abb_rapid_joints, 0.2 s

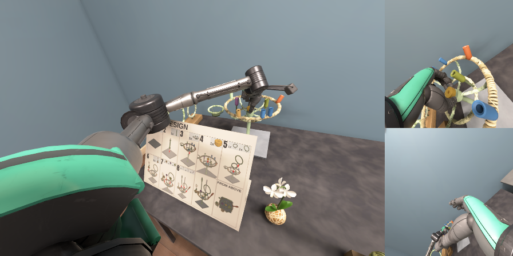R joints 35 63 19 121 -73 51 -99, 470 -223 536, 12 99 4, 99 -12 -5, 96, tips 15 -12 123, 21 106 124, 4 106 125, -13 107 122, -28 104 102. L joints 93 50 -77 86 38 -77 59, 685 331 202, 12 23 -97, -91 -37 -20, 24, tips 16 -26 124, 24 -64 125, 6 -66 125, -10 -40 61, -21 -40 55. Torso joints 181. Base. Head 48 28. Camera 152 68 521, 48 66 -57, 73 -67 -15
T_ROB_R: MoveAbsJ [35.3,63.0,18.7,120.6,-72.7,51.2,-99.3], vmax, fine, tool0;
T_ROB_R: g_MoveTo 96.0;
T_ROB_R: Set_thumb [15.0,-12.0,123.1];
T_ROB_R: Set_index [21.1,105.6,124.2];
T_ROB_R: Set_middle [4.0,106.3,125.3];
T_ROB_R: Set_ring [-12.5,106.7,121.6];
T_ROB_R: Set_little [-28.1,104.4,102.2];
T_ROB_L: MoveAbsJ [92.7,50.1,-77.3,86.1,37.8,-76.5,58.5], vmax, fine, tool0;
T_ROB_L: g_MoveTo 23.5;
T_ROB_L: Set_thumb [16.4,-26.5,124.4];
T_ROB_L: Set_index [23.9,-64.2,124.8];
T_ROB_L: Set_middle [6.4,-65.9,124.9];
T_ROB_L: Set_ring [-9.6,-40.3,61.2];
T_ROB_L: Set_little [-20.6,-39.7,55.3];
Set_torso [180.6];
Set_base [0.0,0.0,0.0];
Set_head [48.3,27.6];

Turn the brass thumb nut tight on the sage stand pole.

T_ROB_R: MoveAbsJ [35.3,63.0,18.5,120.5,-72.7,51.2,-99.4], vmax, fine, tool0;
T_ROB_L: MoveAbsJ [90.2,58.6,-74.4,88.3,52.8,-56.2,31.1], vmax, fine, tool0;
T_ROB_L: g_MoveTo 8.5;
T_ROB_L: Set_thumb [16.0,-39.4,121.1];
T_ROB_L: Set_index [23.3,-59.9,123.7];
T_ROB_L: Set_middle [6.3,-60.6,123.1];
T_ROB_L: Set_ring [-9.6,-40.3,59.5];
T_ROB_L: Set_little [-20.6,-39.2,54.0];
Set_base [0.1,0.0,0.0];
Set_head [48.2,27.5];
